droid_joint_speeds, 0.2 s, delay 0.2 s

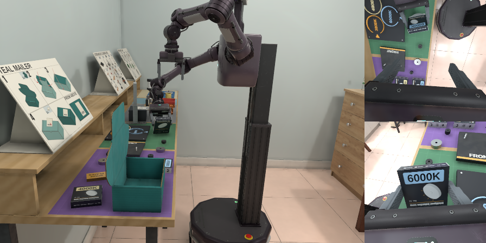R joints 65 23 -93 80 -40 22 40, 445 112 71, -21 77 -60, 97 26 0, 88. L joints 143 46 -121 121 -80 35 -112, 400 200 332, 0 -1 -100, -100 0 0, 102. Torso joints 810. Base. Camera 370 1581 504, -2 -96 -28, -100 1 3

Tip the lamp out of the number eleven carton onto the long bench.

[-0.10, 0.08, 0.10, 0.00, 0.09, 0.22, -0.05, 0.24, 0.00, -0.01, 0.00, 0.00, 0.00, 0.00, 0.01, 0.08, 0.000, 0.000, 0.000, 0.00]
